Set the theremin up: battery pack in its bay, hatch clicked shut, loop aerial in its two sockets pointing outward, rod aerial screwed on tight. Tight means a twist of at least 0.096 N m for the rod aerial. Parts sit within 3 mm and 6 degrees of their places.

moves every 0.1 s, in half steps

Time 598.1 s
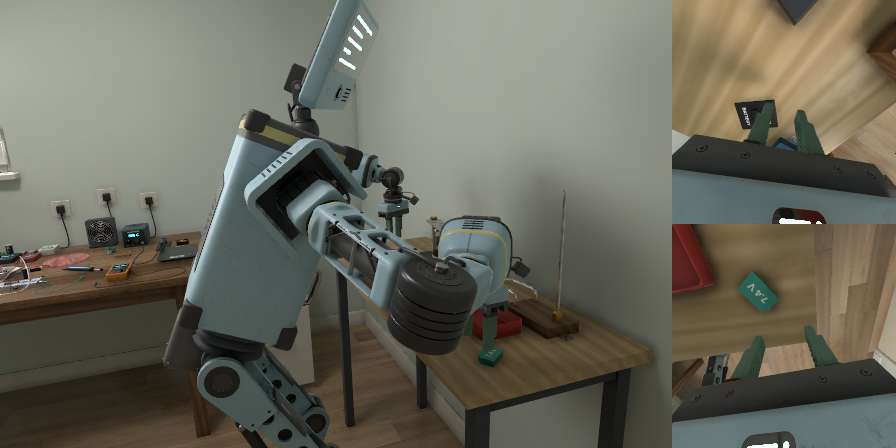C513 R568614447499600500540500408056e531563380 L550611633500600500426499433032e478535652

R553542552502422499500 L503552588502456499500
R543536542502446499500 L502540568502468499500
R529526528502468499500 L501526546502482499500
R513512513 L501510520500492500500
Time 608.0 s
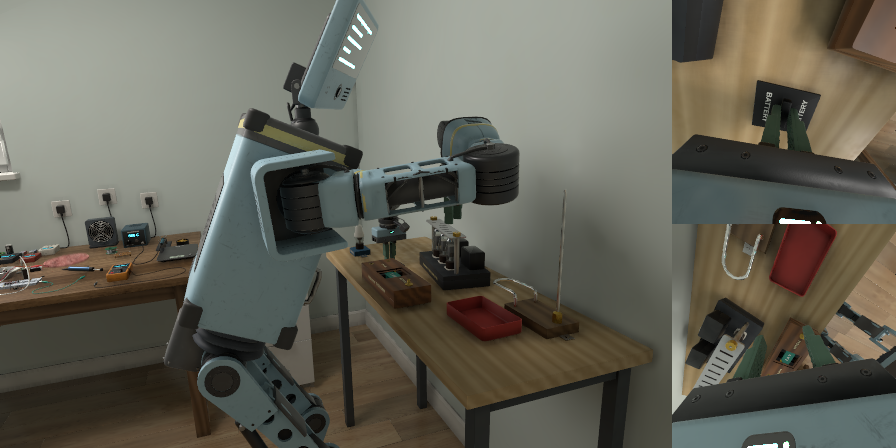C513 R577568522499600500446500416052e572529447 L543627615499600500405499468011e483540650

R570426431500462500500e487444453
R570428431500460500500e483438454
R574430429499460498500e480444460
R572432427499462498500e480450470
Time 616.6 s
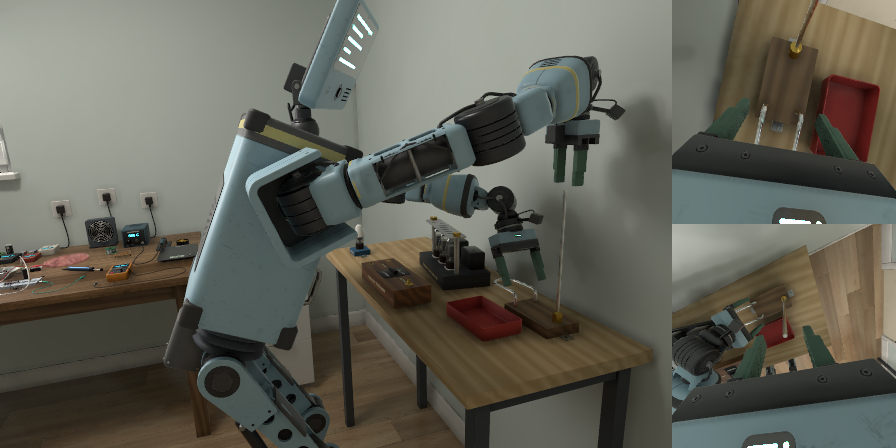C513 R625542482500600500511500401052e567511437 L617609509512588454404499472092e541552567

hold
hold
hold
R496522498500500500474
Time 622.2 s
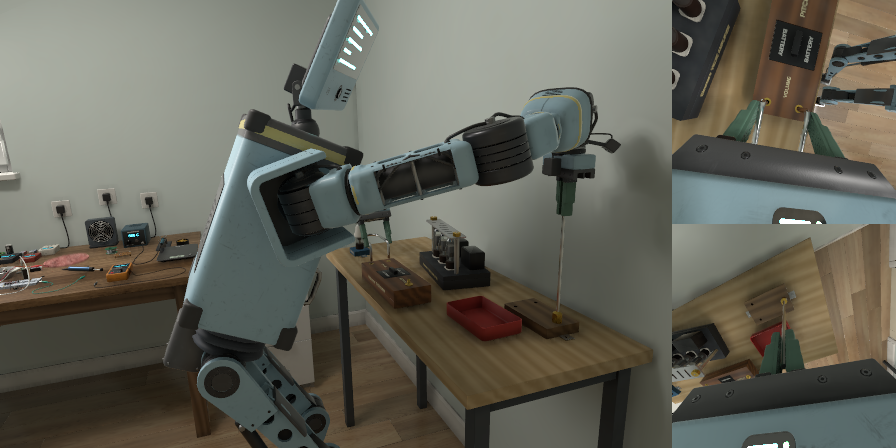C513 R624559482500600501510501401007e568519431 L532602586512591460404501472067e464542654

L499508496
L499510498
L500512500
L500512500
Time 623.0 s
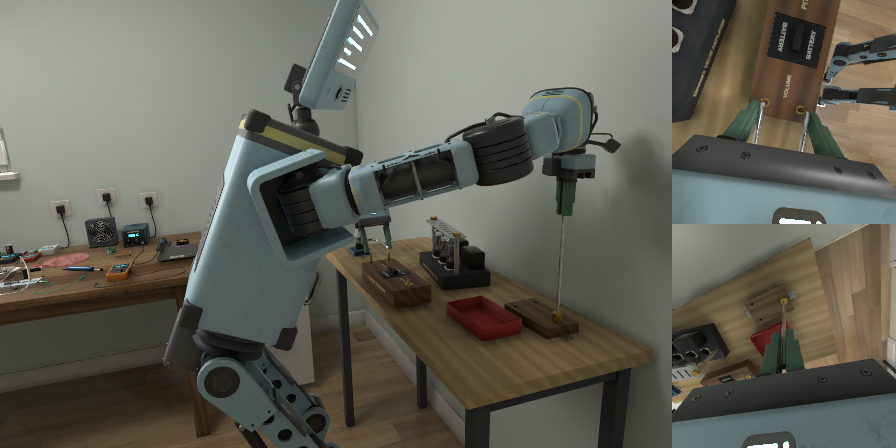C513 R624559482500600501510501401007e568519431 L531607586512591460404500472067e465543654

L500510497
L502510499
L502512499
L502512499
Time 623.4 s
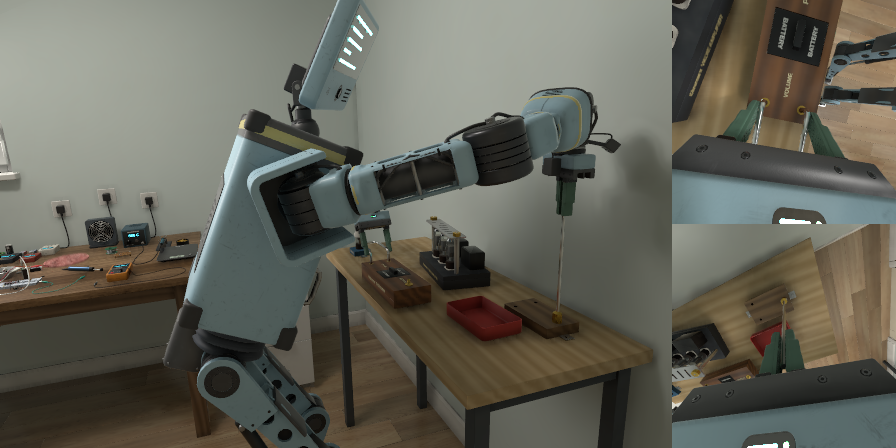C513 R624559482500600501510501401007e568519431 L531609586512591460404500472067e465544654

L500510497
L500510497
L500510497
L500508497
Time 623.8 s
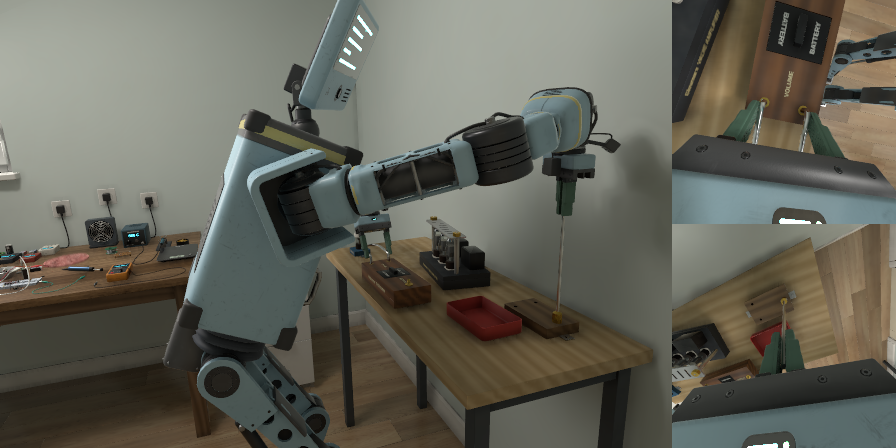C513 R624559482500600500510501401007e568519431 L531611586512591460404500472067e466545654

hold
hold
L500500500500500500500
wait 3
L500500500500500500521
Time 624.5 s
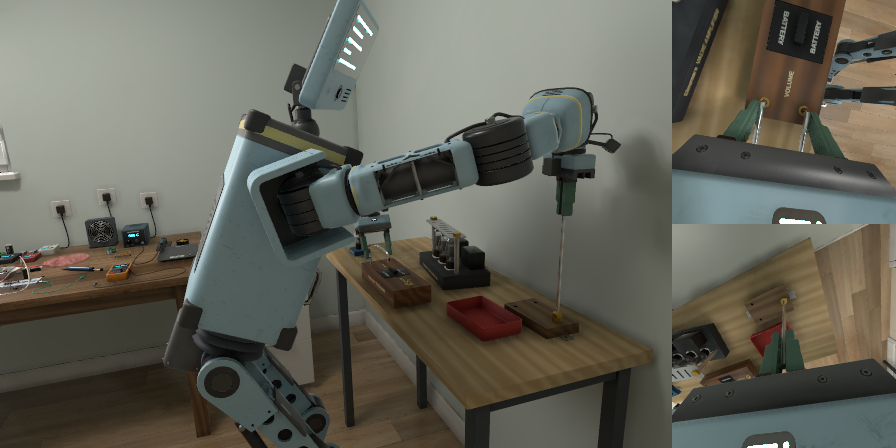C513 R624559482500600501510501401007e568519430 L531612586512591460404500472067e466545654

hold
hold
hold
hold
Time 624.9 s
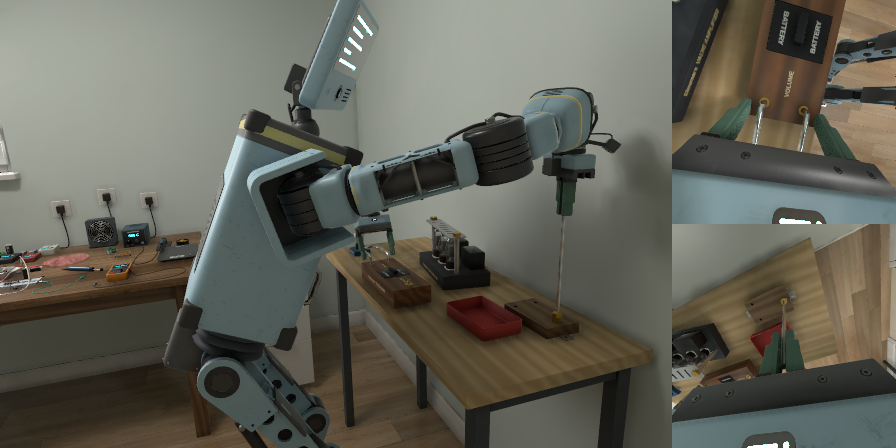C513 R624559482500600501510501401007e568519431 L531612586512591460404500473088e466545654

R500486500 L498484504
R500468500 L496460508497498500500
R495458504500496500500 L503444482488494495500
R488458507500492500500 L510442440477490491460
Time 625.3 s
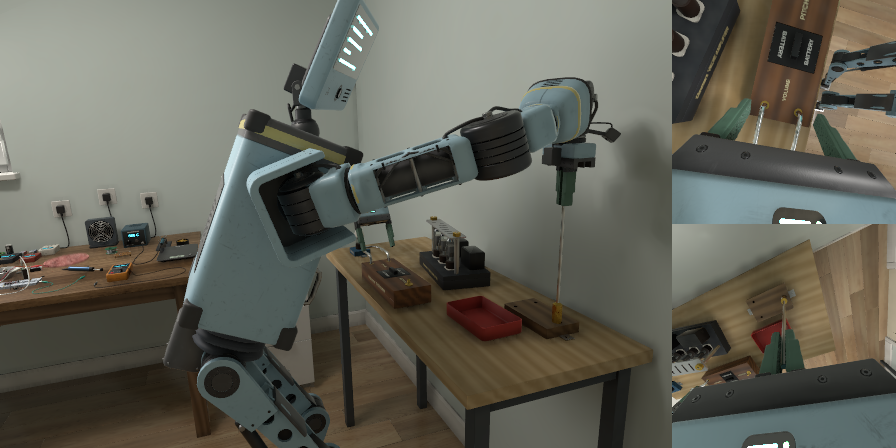C513 R623553482500600500512500401007e568517432 L532603583516588455405501469087e463543654

R473460520500480500500 L519450404469488487460
R450460536500464500500 L525460383463486487465
R427466550500452500500e492478496 L527476379460486486500e556516490
R415466560500444500500e492478499 L527490382461488488500
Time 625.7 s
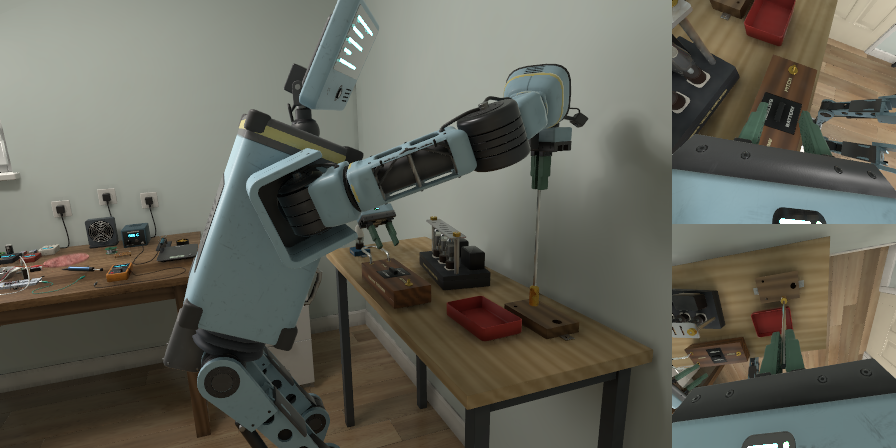C513 R611544490500600500540500408007e567513432 L538596559529571436409501459045e471545653

R407468564500440500500e495482507 L522500398468492490500
R404472566501440502500e497482515 L517508424479494494500
R404474566501440502500 L510506455490498498500
R404478566500440500500 L504504483496500498500
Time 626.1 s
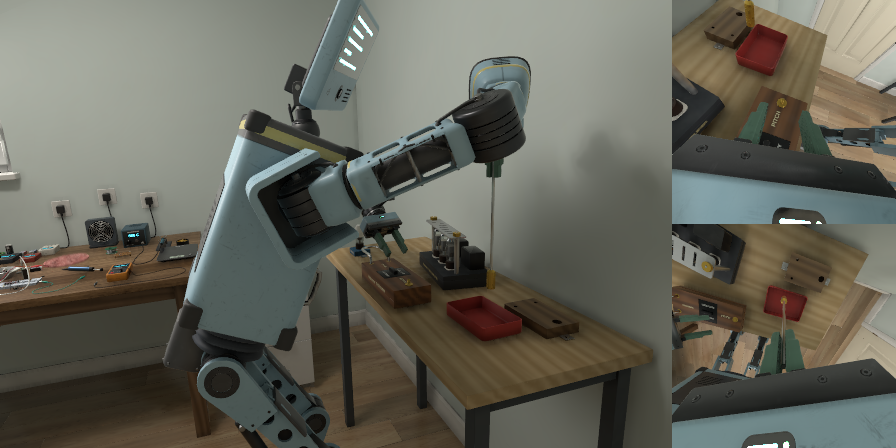C513 R590539504500600500577500436007e566509434 L542597545534562429410499457045e484552649

R403480567500440500500
R404486569501442502500e500484544
R403492567501440502500e500484550
R404496566500440500500e499488555
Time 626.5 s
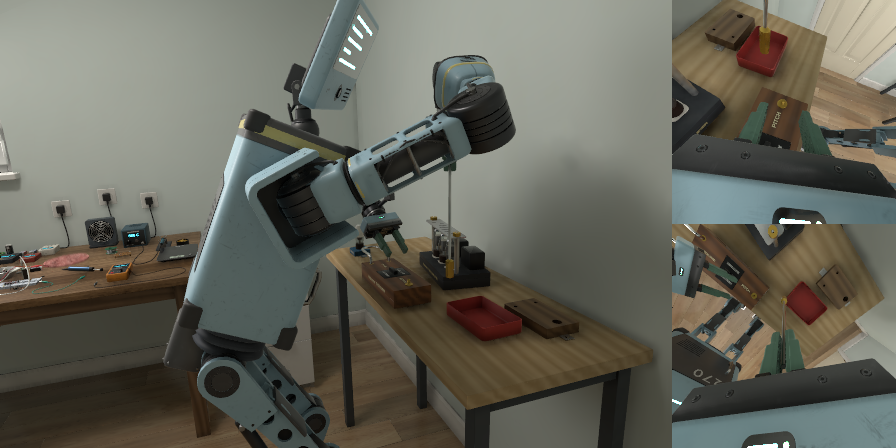C513 R568536518500600500597500476007e566506444 L542597545534561429410500457045e483552649

R406504565500442500500e500494562
R409510562500446500500e498498564
R424516552500458503500e499504555
R445518537500474503500e498502541
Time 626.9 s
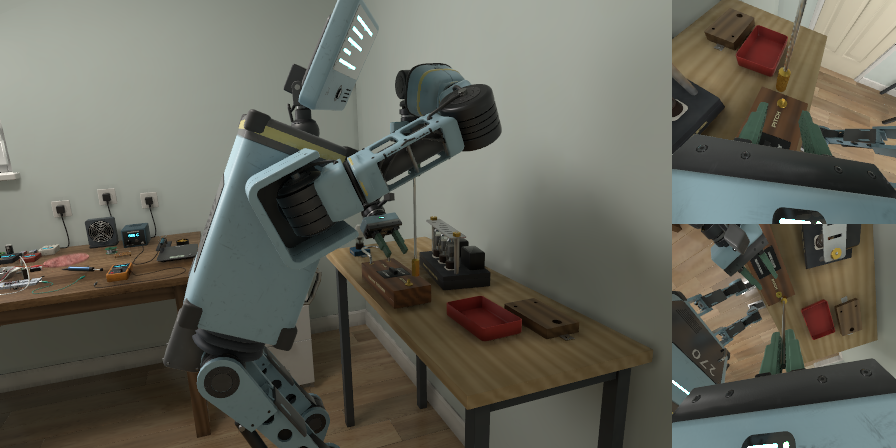C513 R550539530500600500599500512007e565505457 L542597545534561429410500457045e484552649

R470512520500488500500e498500523
R488506507
R498500501
hold
hold
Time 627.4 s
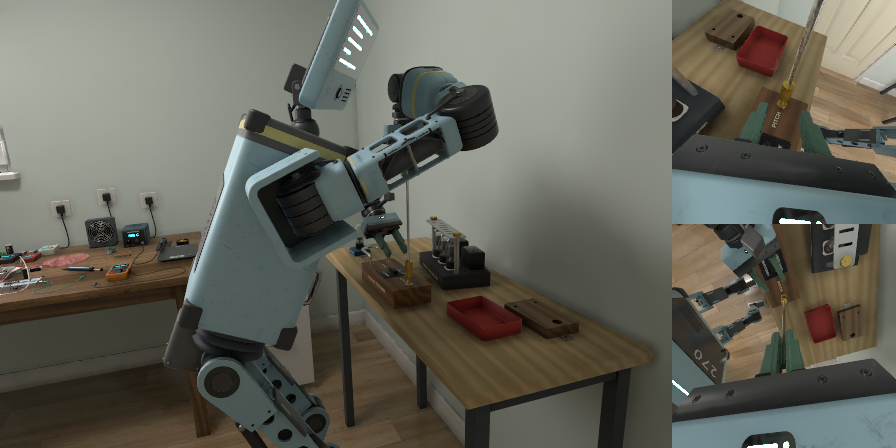C513 R548540532500600500599500515007e565505460 L542597545534561429410500457045e483552649

hold
R500500500
R500504500
R501508502
R500510500
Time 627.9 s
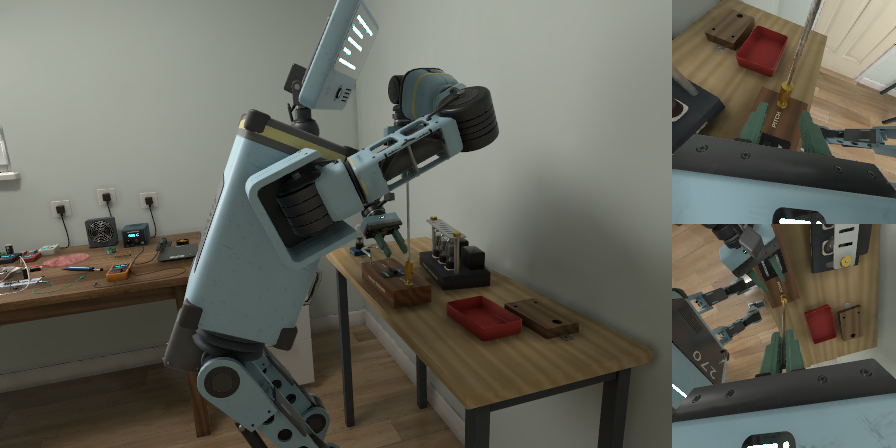C513 R548541532500600500599500515007e565506460 L542597545534561429410500457045e483552649

R498510501
R500510500
R500510500
R500510500
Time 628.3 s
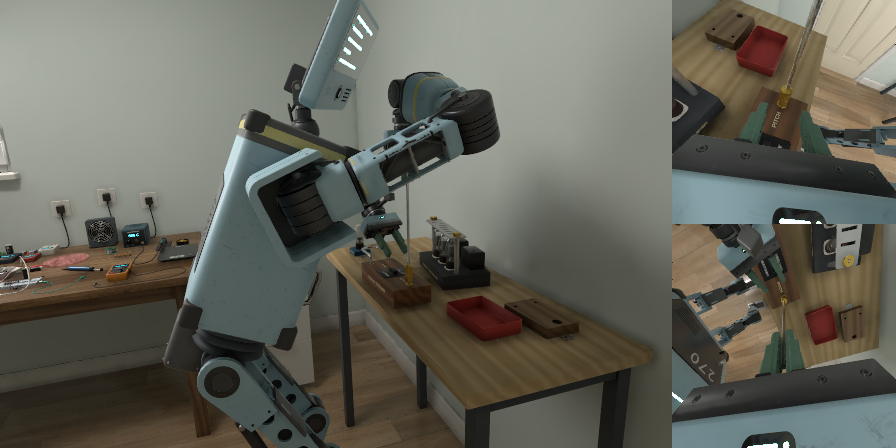C513 R548544532500600500599500515007e566507460 L542597545534561429410500457045e484552649

R500510500
R500510500
R500498500
R503498500
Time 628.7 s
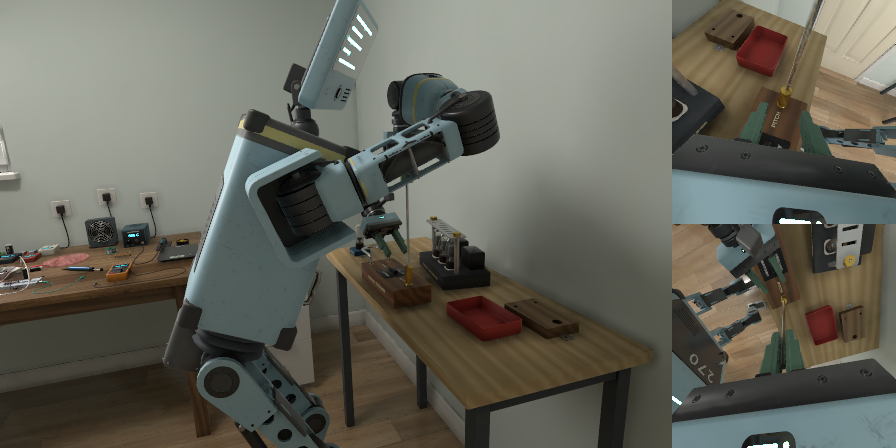C513 R547544532500600500599500515007e566508460 L542597545534561429410500457045e483552649

hold
hold
hold
hold
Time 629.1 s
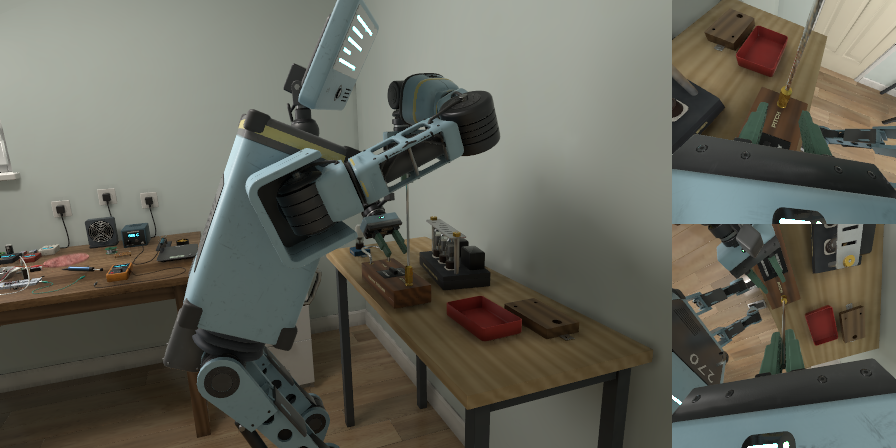C513 R547544532500600500599500515007e566508460 L542597545534561429410500457045e484552649

R502502499500548500500 L506526495
R503504497500598500500e491476486 L510554490
R504506499498618501500 L511566488
R504506499498618501500e485468489 L512560490
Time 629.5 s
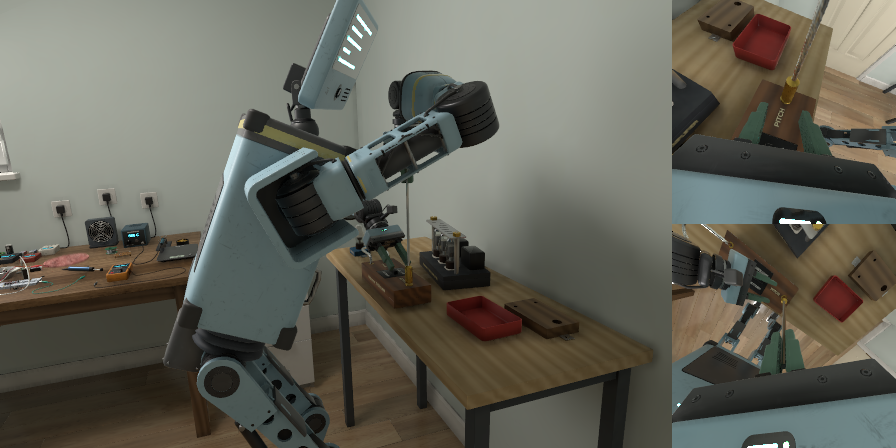C513 R548544532500600500586500449007e564504458 L543608543534561429410500457045e486557647

R503506497498618501500 L509546492
R502506499498620501500e481464490 L505532496
R502506499498620501500 L503522497
R502506499498620501500e478462492 L502518499
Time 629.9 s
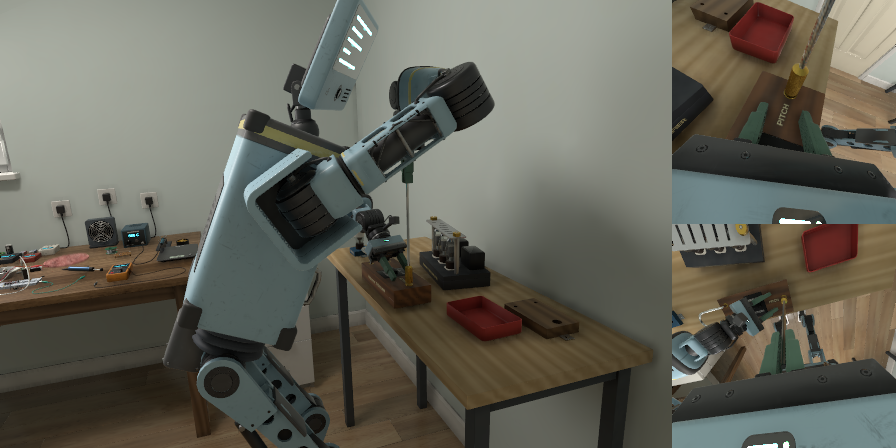C513 R547544532499600500514500401007e560496456 L544614542534561428410500457045e488562646

R503506497498620501500
R504506499497620500500e473462496
R504506499497618500500
R504506499497620500500e467460501
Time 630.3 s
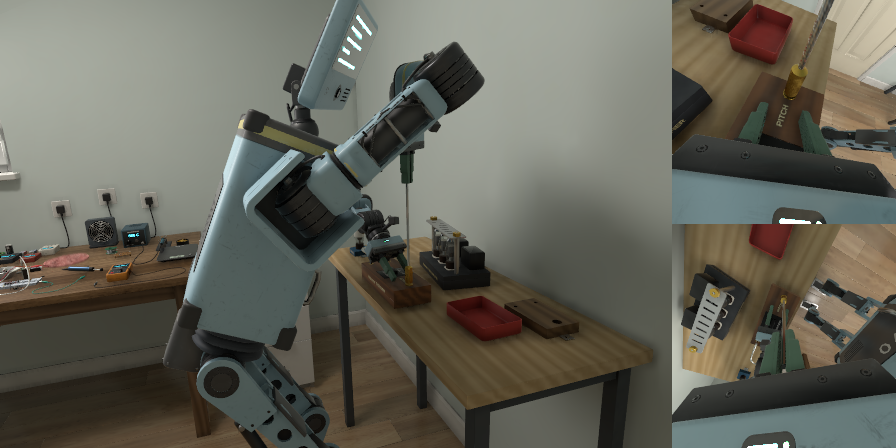C513 R547544532499600501432500427007e555488455 L544614542535560428410500457045e488562646

R506506501497620500500
R507506499497620500500e461458506
R506506498496620501500
R504506499496620501500e458460512
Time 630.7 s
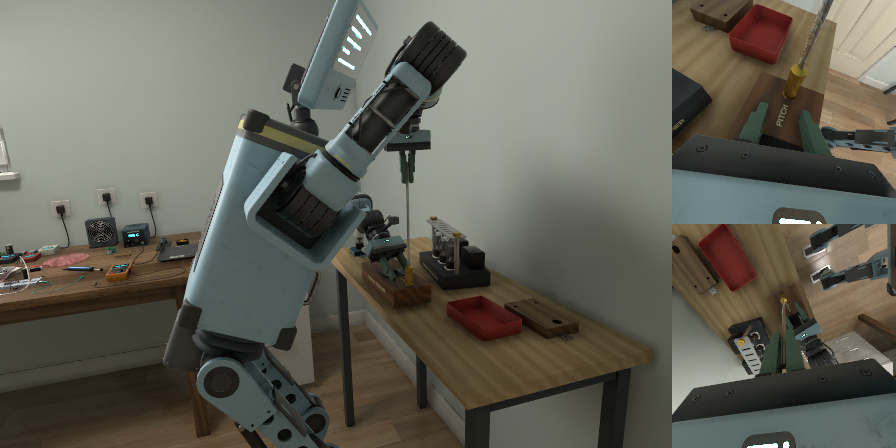C513 R547544532500600501400500507007e547479455 L544614542535560428410500457045e488562646

R504506499496620501500e453460515
R504506499496620501500
R504506499497620503500e479486509
R506506498497620503500e497498503
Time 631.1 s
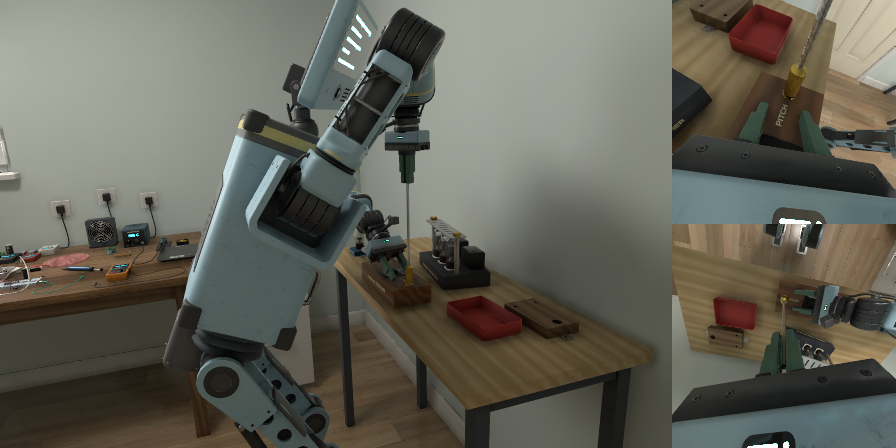C513 R547544532500600501443500582007e539473457 L544614542534560428410500457045e488562646

R506506498497620503500e504502502
R504506499498620501500e504504502
R503506497498618501500e504504499
R503506497500618503500e504504499
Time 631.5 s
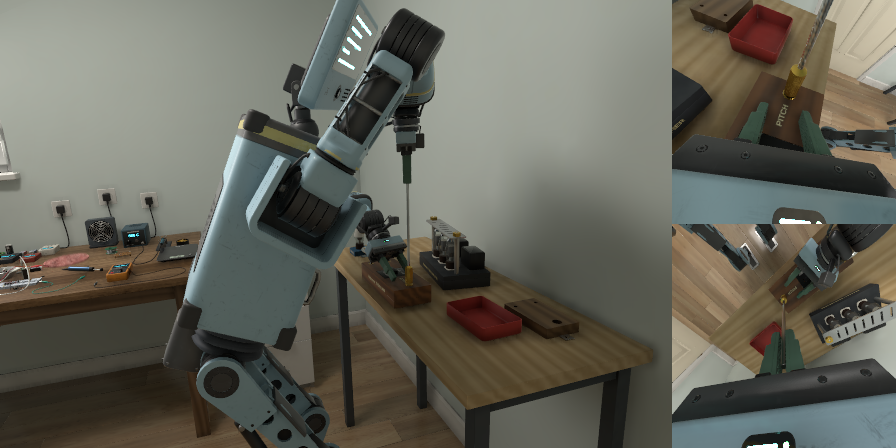C513 R547545532500600500528500596007e539473458 L544614542534560428410500457045e488562646

R506506498500618503500e504502499
R506506498500620503500e504504499
R506506498501620502500e506504498
R506506498501612502500e505504496
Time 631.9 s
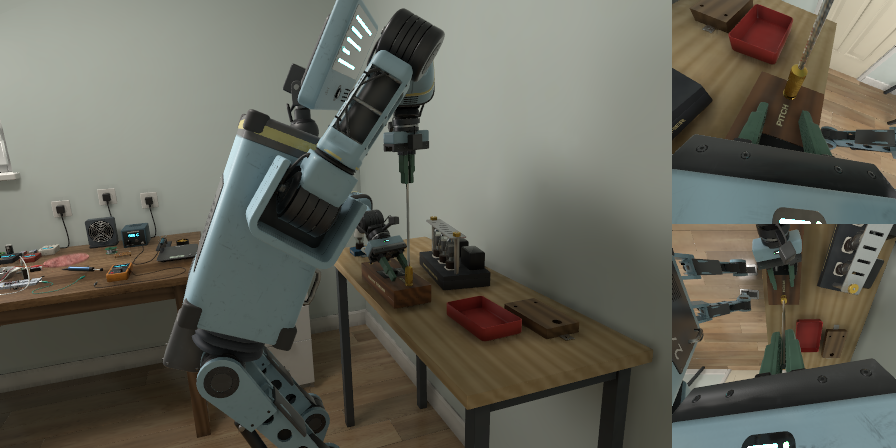C513 R547545532500600500592500540007e538473458 L544614542535560428410500457045e488562646

R506506498501572502500 L503512503
hold
hold
hold
R503500500500500500500
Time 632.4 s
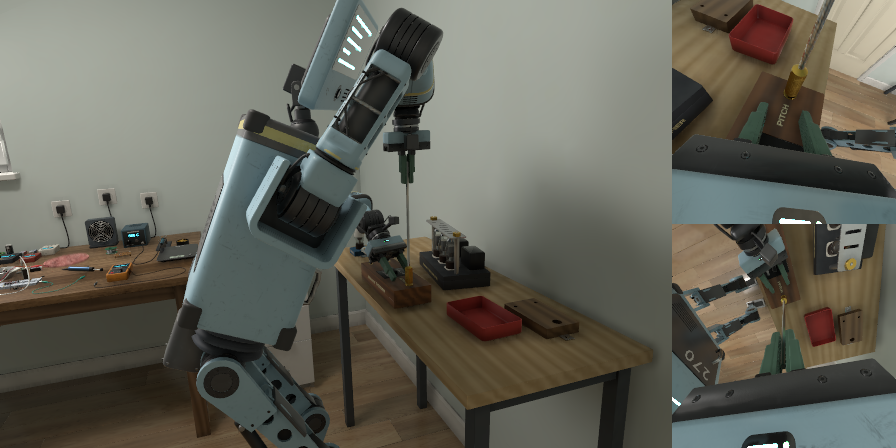C513 R547545532500600500598500519007e538472458 L544614542535560428410500457045e488562646

hold
hold
hold
R503500500
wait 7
R501500502500500500516
hold
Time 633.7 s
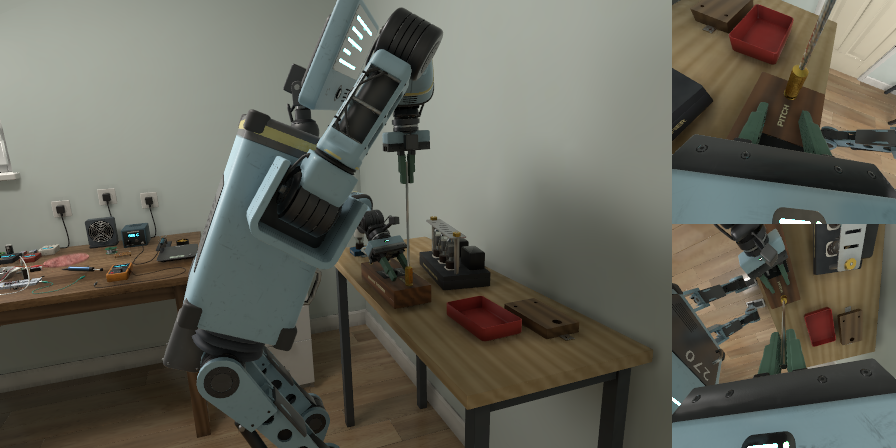C513 R547545532500600500598500519016e538472458 L544614542535560428410500457045e488562646

hold
hold
R502502499500494500500
R503504497501458502500e532524489 L500512503
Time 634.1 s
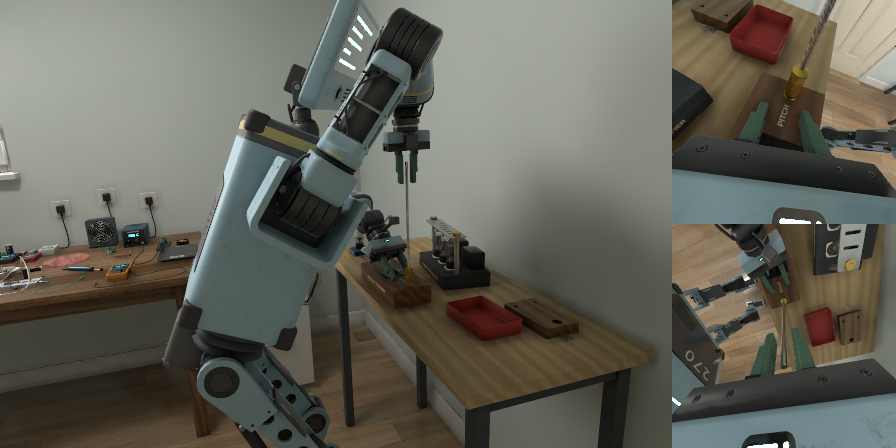C513 R547545532500600500598500521023e538472458 L544614542535560428410500457045e488562646

R506504498501414502500
R506504498500390503500e552544488
R503502500501384502500
R500502503501382502500e537538495
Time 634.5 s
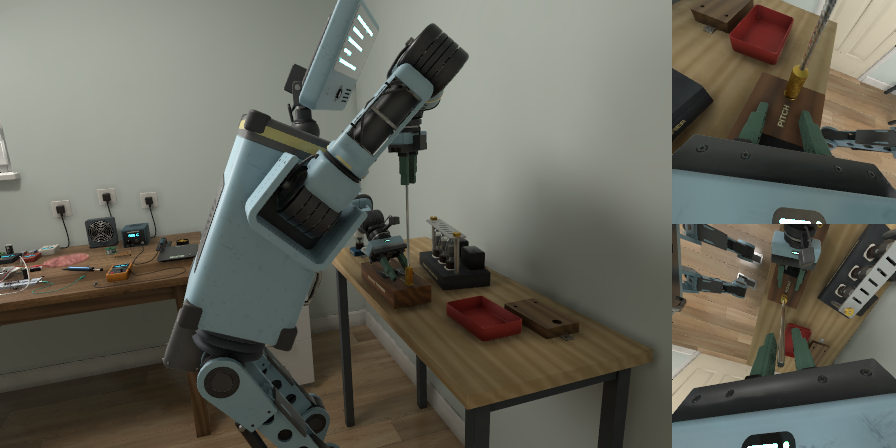C513 R548545532499600500557500582023e549481455 L545614542535560428410500457045e488562646

R500502500500382500500
R500500500500382500500
R500500500501384502500e531538500
R501502502501382502500
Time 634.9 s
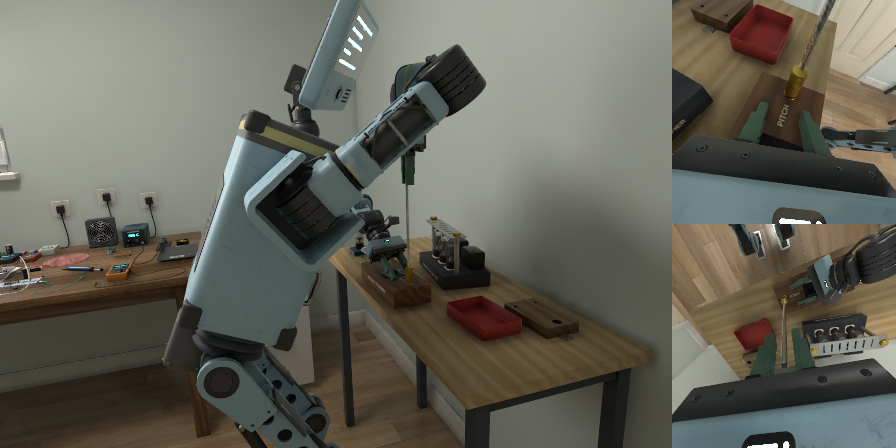C513 R548545532499600500473500596023e556490455 L545614542535560428410500457045e487562646

R500502500502380499500e525536505
R500502500500382500500
R500500500500382500500e521536506
R501502502501382502500
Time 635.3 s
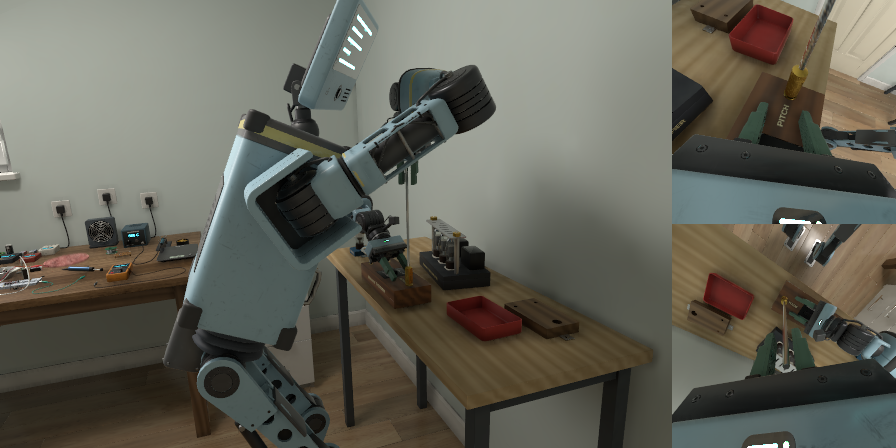C513 R548545532500600500408500539023e561498456 L544614542535560428410500457045e487562646

R501500502501382502500e516532507
R501500502500382500500
R500500500502382499500
R500502500501382502500e515536509
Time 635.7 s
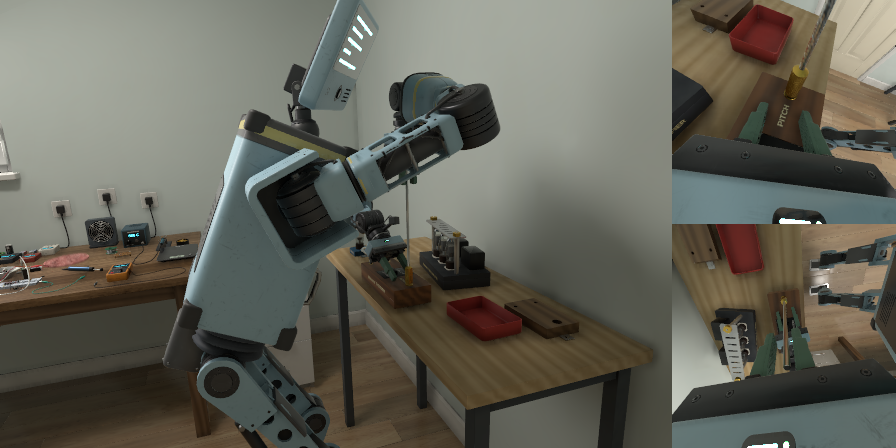C513 R548545532500600500412500453023e565506458 L544614542535560428410500457045e488562646

R501502502501382502500
R501500502500380500500e510530510
R500500500502380499500
R500500500503382500500e508526509
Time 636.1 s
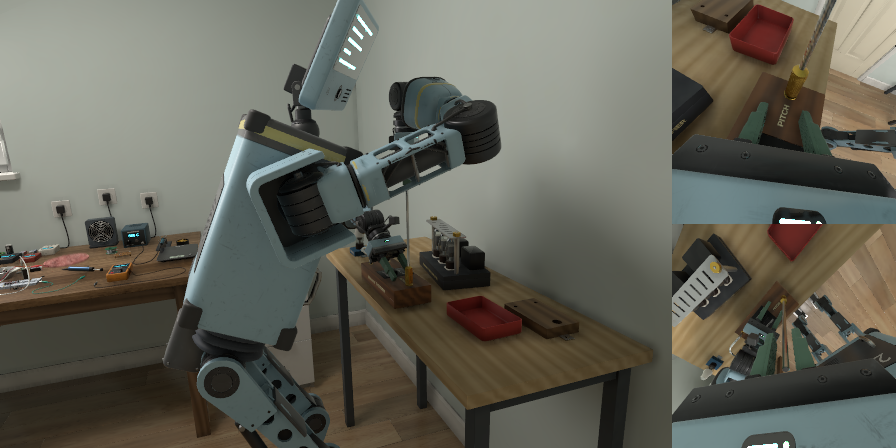C513 R548545532500600500482500402023e568513461 L545614542535560428410500457045e488562646

R500502500501384502500
R501500502500382500500
R501502502500382500500e504524515
R501502502503380500500
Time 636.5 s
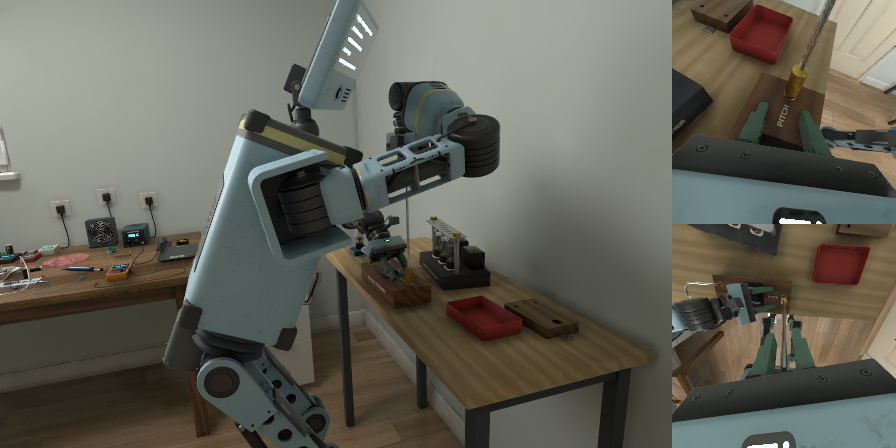C513 R548545532499600500564500424023e569519464 L544614542535560428410500457045e488562646

R500500500503382500500
R500500500500382500500
R501500502500384500500e502520512
R501502502501420502500
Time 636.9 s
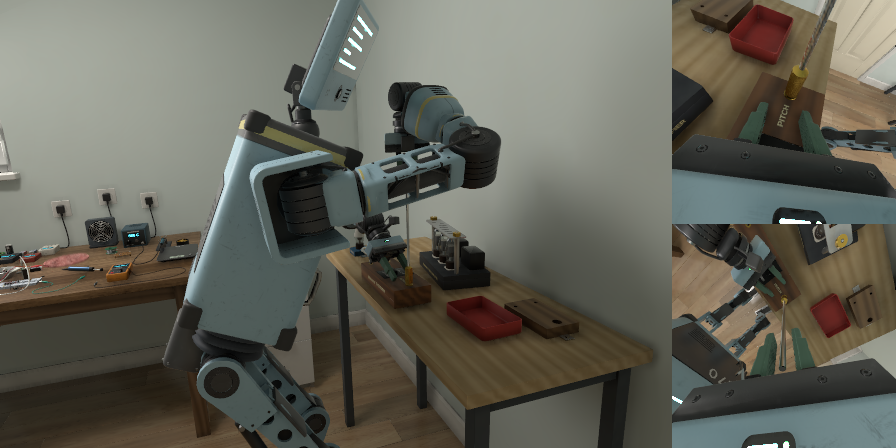C513 R548545532499600500600501501023e570525466 L544614542535560428410500457045e488562646

R502500499501468502478
R502500499500494500500
hold
hold
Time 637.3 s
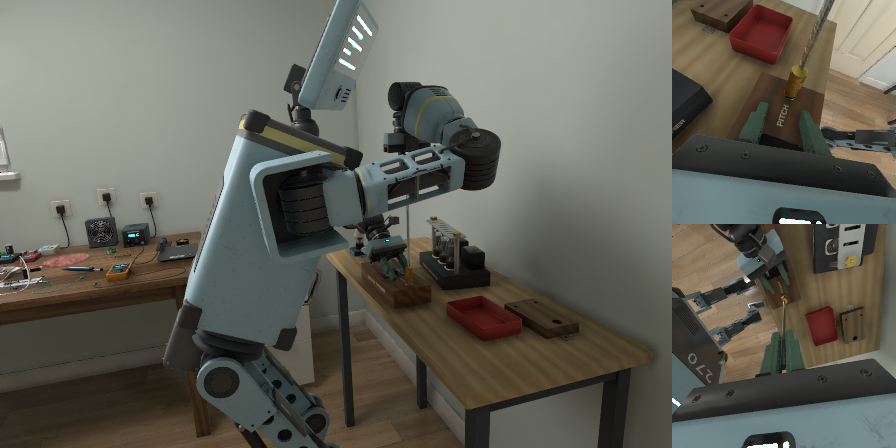C513 R547545532500600500599500516007e570525467 L544614542535560428410500457045e488562646

R503502500498504501500
R504502502498542501500e499478486
R504502502498588501500
R504504502498614501500
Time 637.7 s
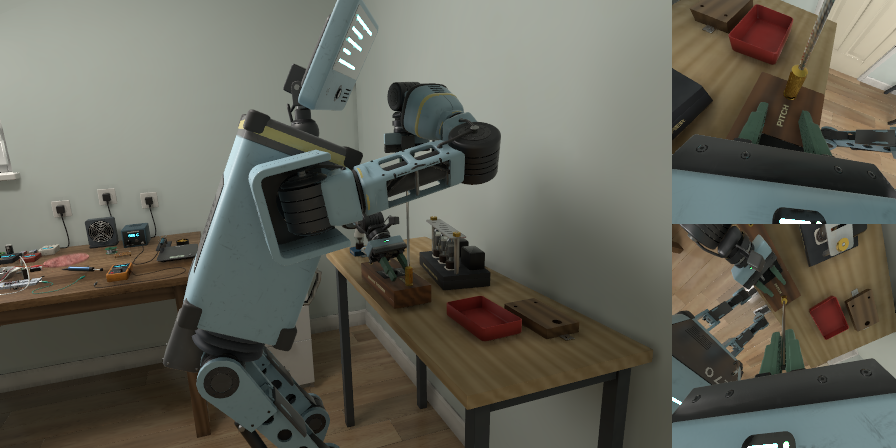C513 R547545532500600500599500484007e569522465 L544614542535560428410500457045e488562646

R503504500498620501500e496472485
R504504502498622501500
R504504502498622501500
R504504502498622501500e493470488
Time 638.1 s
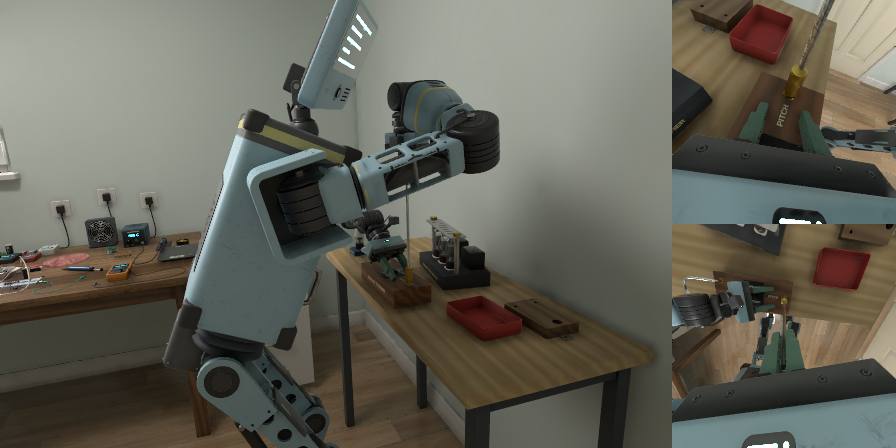C513 R547545532500600500550500414007e568516462 L544614542535560428410500457045e488562646

R506504501498622501500
R506504501498620501500
R506504501498620501500e490470488
R506504501498622501500
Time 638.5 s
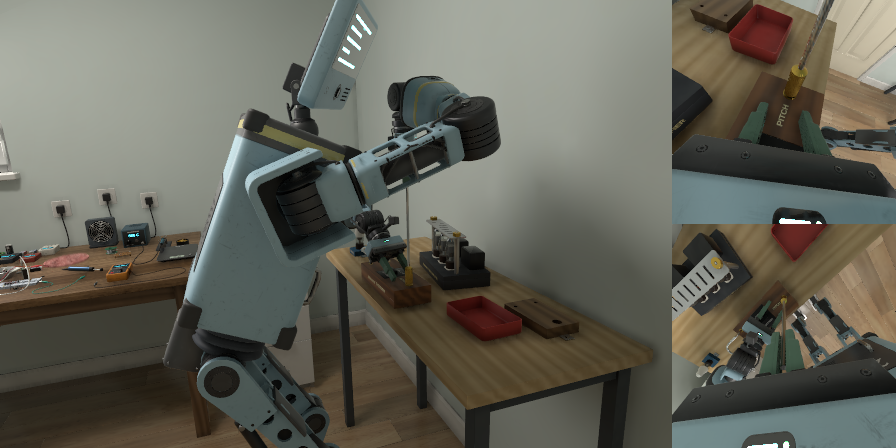C513 R547545532500600500465500406007e566509459 L544614542535560428410500457045e488562646

R504504499498622501500e487466487
R504504499498622501500
R506504501498622501500
R506504501498620501500e484466493
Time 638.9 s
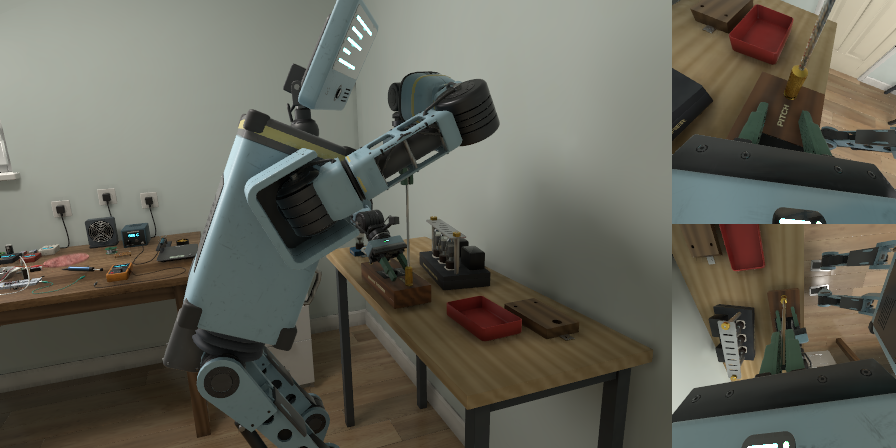C513 R547545532500600501405500469007e564502457 L544614542535560428410500457045e488562646

R504504499498620501500
R504504499498622501500e478462492
R504504499497622503500
R504504499497622503500e475462498
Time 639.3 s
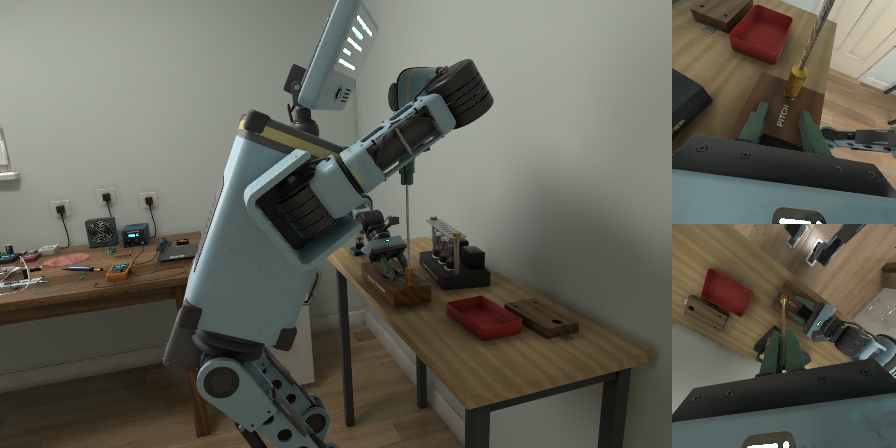C513 R547545532500600501416500555007e559494456 L544614542535560428410500457045e488562646

R504504499498620501500
R504504499498622501500e470460499
R504504499498622501500
R504504499498620501500e466460502
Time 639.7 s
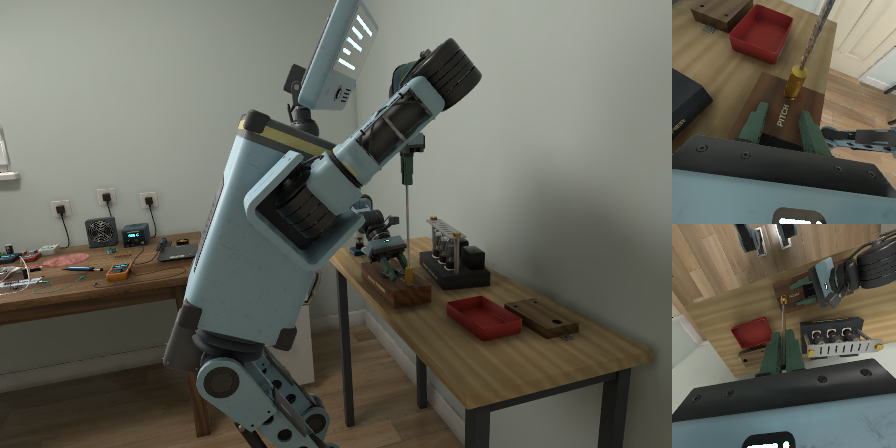C513 R547545532500600500489500599007e553486455 L544614542535560428410500457045e488562646

R504504499498622501500
R506504501498622501500e460460507
R507504499498620501500
R507502499498622501500e453462513
